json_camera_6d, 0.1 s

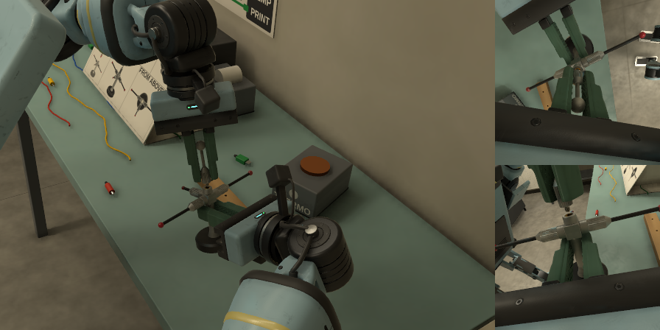R -54 67 853, -70 -21 68, 71 -37 60, 12. L -61 9 825, 12 90 43, -99 15 -5, 13. Base. Camera 779, 8 -81 -58
{"right": {"position": [-0.054, 0.067, 0.853], "rotation": [-0.125, -0.905, -0.407, 0.706, -0.369, 0.604], "gripper": 0.012}, "left": {"position": [-0.061, 0.009, 0.825], "rotation": [0.115, 0.416, -0.902, -0.987, 0.153, -0.054], "gripper": 0.013}, "base": [0.000, 0.000, 0.000]}

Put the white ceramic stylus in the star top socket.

{"right": {"position": [-0.054, 0.066, 0.853], "rotation": [-0.124, -0.905, -0.407, 0.706, -0.369, 0.604], "gripper": 0.000}, "left": {"position": [-0.061, 0.011, 0.827], "rotation": [0.115, 0.405, -0.907, -0.986, 0.157, -0.054], "gripper": 0.008}, "base": [0.000, 0.000, 0.000]}
